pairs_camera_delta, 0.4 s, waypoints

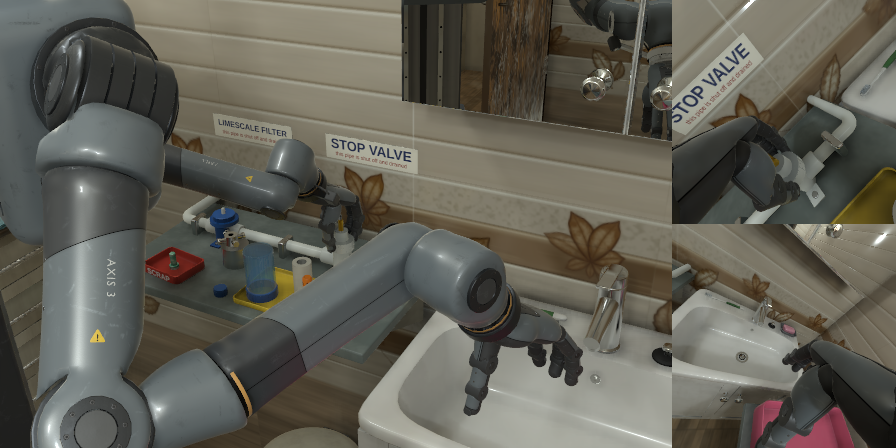R 200 180 913, 4 87 49, 82 -31 48, 96, tips 17 -13 122, 29 106 123, 6 107 125, -18 107 121. L 10 28 1516, 4 87 49, -64 40 -66, 38, tips 16 -20 123, 26 -74 124, 6 -74 124, -13 -41 58. Base. Camera 819, -5 -88 -48

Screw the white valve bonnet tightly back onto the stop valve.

R: position x=+1 y=+0 z=+0 | L: position x=+1 y=+1 z=+0 rotation rx=+1.4 ry=+39.1 rz=+21.8 grip=-15 thumb thumb_x=+3 thumb_y=-24 thumb_z=-6 index index_x=-1 index_y=+13 index_z=-3 middle middle_x=+0 middle_y=+12 middle_z=-3 ring ring_x=+0 ring_y=-1 ring_z=-1 | base forward=+0 left=+0 turn_left=+0.0
